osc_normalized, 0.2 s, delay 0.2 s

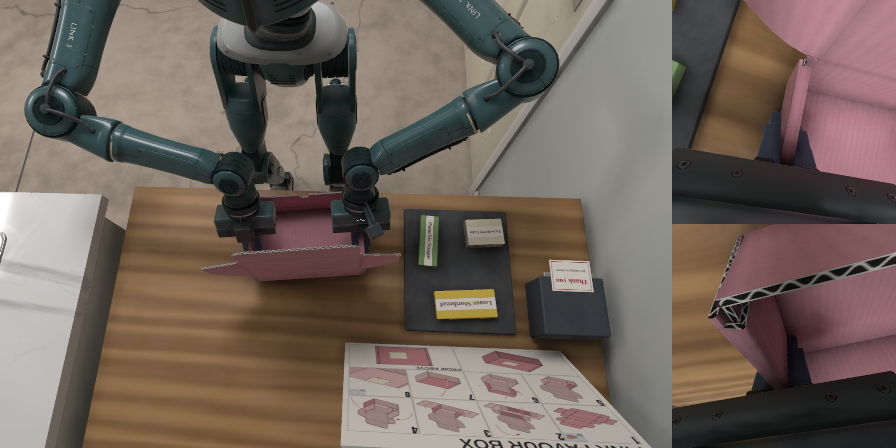R 490 -15 27, 44 5 -90, -10 99 0, 9. L 474 204 24, 45 5 -89, 10 -99 0, 9. Base. Camera 724 187 920, -32 -4 -95, -5 100 -3

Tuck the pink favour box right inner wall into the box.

[0.001, 0.001, -0.034, 0.000, 0.000, 0.000, 0.85, 0.000, 0.000, 0.000, 0.000, 0.000, 0.000, 1.00, 0.000, 0.000, 0.000]
